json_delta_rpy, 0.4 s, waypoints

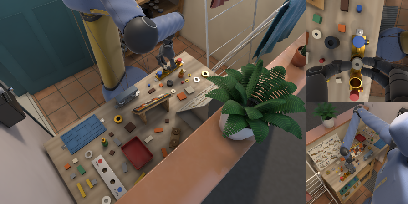R 483 -234 63, 3 -2 -100, -89 45 -4, 22, tips 0 -23 159, 15 22 160, -15 21 160. Base. Camera 721 -1112 1009, -19 51 -84, 93 36 1

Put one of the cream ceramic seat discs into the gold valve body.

{"arm": {"position": {"x": 0.6, "y": -0.3, "z": -5.2}, "rotation": {"roll": 0.2, "pitch": -0.4, "yaw": 0.0}, "grip": 0.05, "thumb": {"thumb_x": 0.0, "thumb_y": 4.9, "thumb_z": -2.1}, "index": {"index_x": 0.0, "index_y": -4.8, "index_z": -2.0}, "middle": {"middle_x": 0.0, "middle_y": -3.6, "middle_z": -1.4}}}
